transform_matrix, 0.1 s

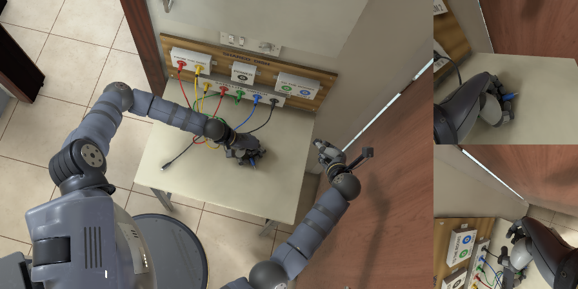R 715 101 213, -16 93 -34, 65 -16 -74, 11, tips 17 29 106, 17 65 108, 6 44 74, -10 40 66, -21 39 59. L 541 171 -3, -2 -46 -89, -100 5 0, 10, tips 18 -29 106, 18 -65 108, 6 -44 74, -10 -40 67, -21 -39 60. Base. Camera 272 -138 1368, 13 29 -95, 92 -40 0
right matrix: 0.742 0.651 -0.162 0.715 0.342 -0.160 0.926 0.101 0.577 -0.742 -0.341 0.213; gripper: 0.011; thumb: 0.017 0.029 0.106; index: 0.017 0.065 0.108; middle: 0.006 0.044 0.074; ring: -0.010 0.040 0.066; little: -0.021 0.039 0.059
left matrix: -0.044 -0.999 -0.019 0.541 -0.888 0.048 -0.456 0.171 0.457 -0.003 -0.890 -0.003; gripper: 0.010; thumb: 0.018 -0.029 0.106; index: 0.018 -0.065 0.108; middle: 0.006 -0.044 0.074; ring: -0.010 -0.040 0.067; little: -0.021 -0.039 0.060
base: 0.000 0.000 0.000

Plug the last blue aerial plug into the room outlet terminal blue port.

right matrix: 0.742 0.651 -0.162 0.715 0.342 -0.160 0.926 0.101 0.576 -0.742 -0.341 0.213; thumb: 0.017 0.029 0.107
left matrix: -0.044 -0.999 -0.018 0.541 -0.888 0.048 -0.457 0.171 0.457 -0.004 -0.889 -0.004; gripper: 0.005; thumb: 0.017 -0.033 0.106; index: 0.018 -0.060 0.108; middle: 0.006 -0.044 0.075
